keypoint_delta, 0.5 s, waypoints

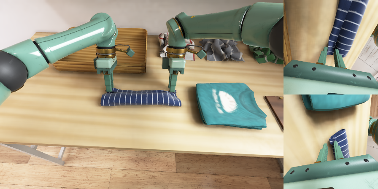R 118 427 341, -1 90 -44, -4 -44 -90, 21. L -127 431 345, -2 90 -43, -4 -43 -90, 23. Base. Head 3 54. Camera 1236, 0 81 58, 100 0 0

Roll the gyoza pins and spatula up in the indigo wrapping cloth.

R498473496503512545502516520 L502472496500516522501509544 B500500500 E501500
